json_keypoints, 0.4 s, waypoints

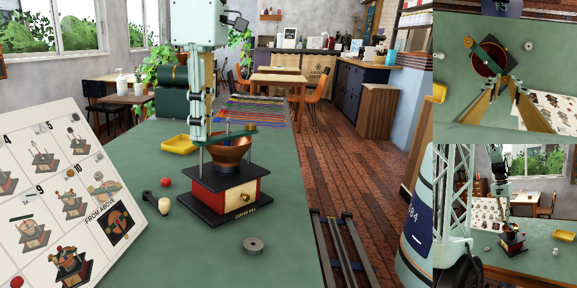R 641 94 204, 0 0 -100, 5 100 0, 25. Camera 503 674 380, 17 -93 -34, -98 -19 2
{"arm": {"points": [641.0, 94.6, 323.8, 640.3, 71.8, 203.9, 642.5, 116.5, 203.7]}}

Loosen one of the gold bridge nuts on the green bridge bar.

{"arm": {"points": [640.3, 96.5, 324.7, 638.8, 66.5, 204.8, 642.0, 126.0, 204.7]}}
